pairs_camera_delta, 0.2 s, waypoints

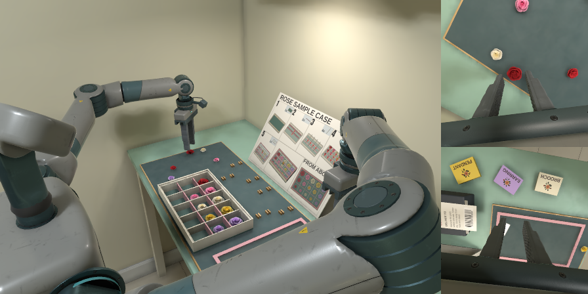R 289 185 774, 5 87 49, -89 27 -38, 34. L -131 -11 1405, 5 87 49, -31 48 -82, 43. Base. Camera 727, -5 -87 -49

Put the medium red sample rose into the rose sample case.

R: position x=+0 y=+0 z=+0 rotation rx=+0.0 ry=-0.4 rz=-0.2 | L: position x=+1 y=+20 z=+10 rotation rx=+0.1 ry=-0.1 rz=+0.1 | base forward=+0 left=+0 turn_left=+0.0
